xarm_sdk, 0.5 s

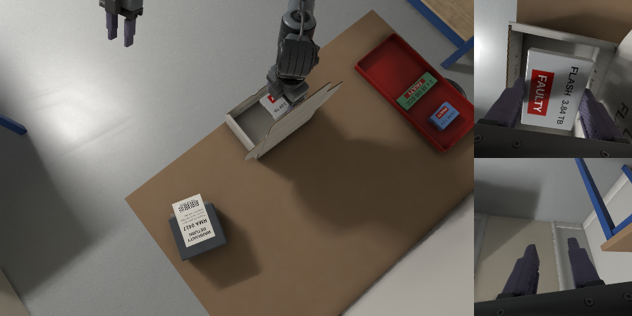R 492 -100 135, 58 0 -81, 0 100 0, 40. L 457 361 109, -1 0 -100, 45 89 0, 69. Base. Camera 839 404 939, -22 -10 -97, -43 91 0
right.set_servo_cartesian([492.4, -100.0, 135.2, 179.8, 35.6, 179.7])
right.set_gripper_position(359)
left.set_servo_cartesian([457.4, 361.0, 108.9, -179.9, -0.3, 153.2])
left.set_gripper_position(628)
base.move(0.0, 0.0, 0.0)

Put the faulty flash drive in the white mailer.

right.set_servo_cartesian([492.3, -99.8, 135.1, 179.8, 35.5, 179.7])
left.set_servo_cartesian([487.7, 346.7, 109.3, -179.9, 0.0, 153.2])
left.set_gripper_position(576)
base.move(-0.1, -0.1, 0.0)
